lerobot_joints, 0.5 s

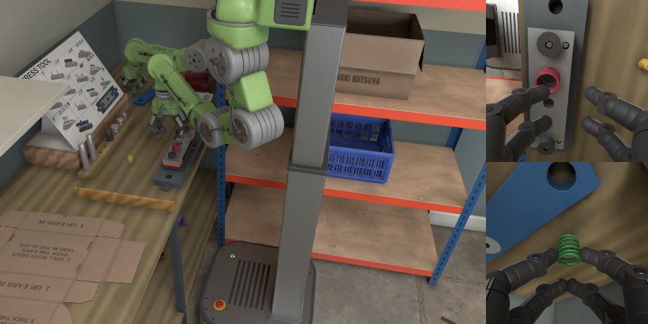R joints 19 28 21 38 -1 -70 -33, 672 -476 58, 34 -43 -84, 77 64 -2, 19, tips 18 -15 146, 18 19 146, -18 6 146, -18 -6 146. L joints -41 -29 76 59 132 134 -5, 362 -57 124, 0 -4 -100, 100 6 0, 35, tips 18 25 147, 18 -26 146, -18 -24 147, -18 24 147. Torso joints 768. Base. Camera -97 1131 985, 13 -78 -62, -98 -19 3
{"right_j1.pos": 18.6, "right_j2.pos": 28.3, "right_j3.pos": 20.6, "right_j4.pos": 38.1, "right_j5.pos": -0.8, "right_j6.pos": -70.3, "right_j7.pos": -33.0, "right_grip.pos": 15, "right_thumb_x.pos": 18.4, "right_thumb_y.pos": -15.0, "right_thumb_z.pos": 146.2, "right_index_x.pos": 18.4, "right_index_y.pos": 19.5, "right_index_z.pos": 146.3, "right_middle_x.pos": -18.4, "right_middle_y.pos": 5.6, "right_middle_z.pos": 145.6, "right_ring_x.pos": -18.4, "right_ring_y.pos": -5.7, "right_ring_z.pos": 145.5, "left_j1.pos": -41.0, "left_j2.pos": -28.6, "left_j3.pos": 76.4, "left_j4.pos": 59.4, "left_j5.pos": 132.3, "left_j6.pos": 133.9, "left_j7.pos": -4.5, "left_grip.pos": 28, "left_thumb_x.pos": 18.4, "left_thumb_y.pos": 25.1, "left_thumb_z.pos": 146.7, "left_index_x.pos": 18.4, "left_index_y.pos": -25.7, "left_index_z.pos": 146.5, "left_middle_x.pos": -18.4, "left_middle_y.pos": -23.7, "left_middle_z.pos": 146.8, "left_ring_x.pos": -18.4, "left_ring_y.pos": 23.8, "left_ring_z.pos": 146.8, "t1.pos": 767.7, "forward.pos": 0.0, "left.pos": 0.0, "turn_left.pos": 0.0}

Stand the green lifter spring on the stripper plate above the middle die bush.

{"right_j1.pos": 16.2, "right_j2.pos": 4.3, "right_j3.pos": 34.4, "right_j4.pos": 63.9, "right_j5.pos": 17.8, "right_j6.pos": -93.8, "right_j7.pos": -48.9, "right_grip.pos": 3, "right_thumb_x.pos": 18.3, "right_thumb_y.pos": -6.2, "right_thumb_z.pos": 142.6, "right_index_x.pos": 18.4, "right_index_y.pos": 5.8, "right_index_z.pos": 141.5, "right_middle_x.pos": -18.4, "right_middle_y.pos": -5.4, "right_middle_z.pos": 140.2, "right_ring_x.pos": -18.4, "right_ring_y.pos": 5.2, "right_ring_z.pos": 140.2, "left_j1.pos": -27.7, "left_j2.pos": -9.3, "left_j3.pos": 62.0, "left_j4.pos": 45.2, "left_j5.pos": 149.3, "left_j6.pos": 117.0, "left_j7.pos": -17.9, "left_grip.pos": 28, "left_thumb_x.pos": 18.4, "left_thumb_y.pos": 25.1, "left_thumb_z.pos": 147.1, "left_index_x.pos": 18.4, "left_index_y.pos": -25.4, "left_index_z.pos": 146.5, "left_middle_x.pos": -18.4, "left_middle_y.pos": -25.6, "left_middle_z.pos": 146.8, "left_ring_x.pos": -18.4, "left_ring_y.pos": 25.6, "left_ring_z.pos": 146.8, "t1.pos": 769.9, "forward.pos": 0.0, "left.pos": 0.0, "turn_left.pos": 0.0}
